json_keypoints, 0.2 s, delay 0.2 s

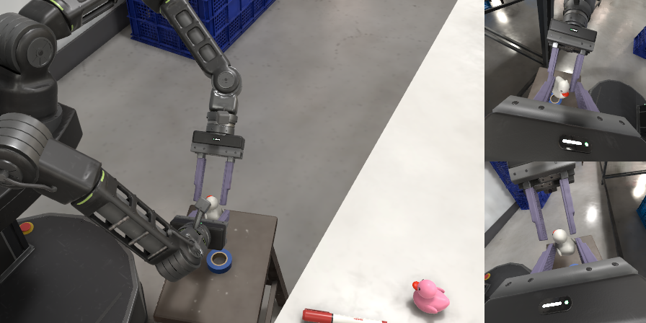R 479 230 638, -25 80 -54, 95 31 2, 49. L 465 246 672, 24 -73 -64, -95 -30 -1, 48. Camera 941 -417 1623, -35 60 -72, 87 49 -2
{"right": {"points": [508.1, 134.1, 703.0, 445.8, 219.8, 637.0, 511.4, 240.9, 638.4]}, "left": {"points": [436.5, 333.6, 748.2, 432.8, 235.5, 671.3, 497.5, 256.1, 671.9]}}

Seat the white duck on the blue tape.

{"right": {"points": [508.3, 132.2, 690.8, 452.2, 219.4, 623.5, 509.1, 236.7, 624.7]}, "left": {"points": [422.8, 376.7, 784.9, 419.3, 278.6, 708.1, 483.9, 299.2, 708.7]}}
